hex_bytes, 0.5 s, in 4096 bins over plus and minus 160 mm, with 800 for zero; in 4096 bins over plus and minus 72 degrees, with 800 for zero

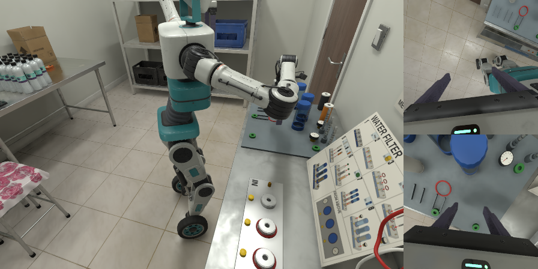R 339 542 859, -1 100 -1, 1 0 -100, 78. L 39 257 1310, 0 100 0, 20 0 -98, 128. Base. Camera 633, -2 59 80, 100 3 0

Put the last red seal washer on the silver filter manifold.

97E34F8C78057FF889649800800800800800800000800800800
